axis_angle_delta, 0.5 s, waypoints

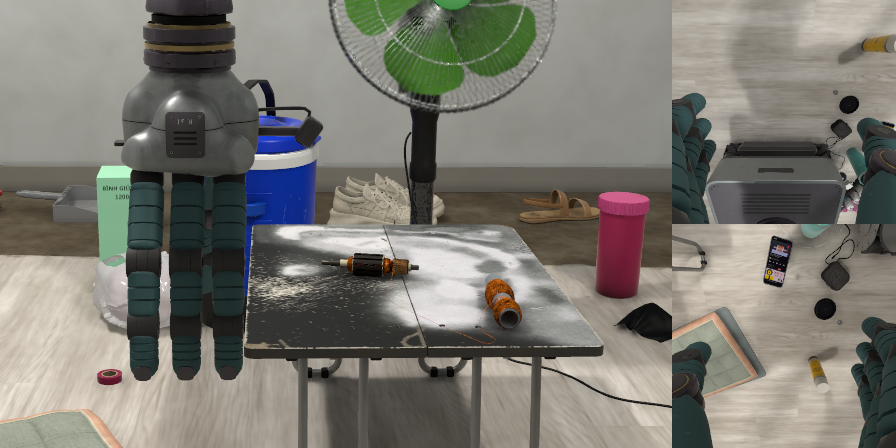R 470 -520 437, 0 0 -100, 0 100 0, 202, tips 0 -119 232, 37 116 235, 0 116 235, -37 116 235. L 651 -31 478, 0 0 -100, 0 -100 0, 202, tips 0 120 232, 37 -117 234, 0 -117 234, -37 -117 234. Camera 394 519 799, -6 -96 -26, -100 5 1

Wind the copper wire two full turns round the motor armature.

right position: -0.2 -0.2 0.1; rotation: 0.20 0.15 -0.97 0.5; thumb: 0.0 0.3 0.0; index: 0.0 -0.3 0.0; middle: 0.0 -0.3 0.0; ring: 0.0 -0.3 0.0
left position: 0.0 0.0 0.1; rotation: -0.45 -0.89 -0.09 0.1
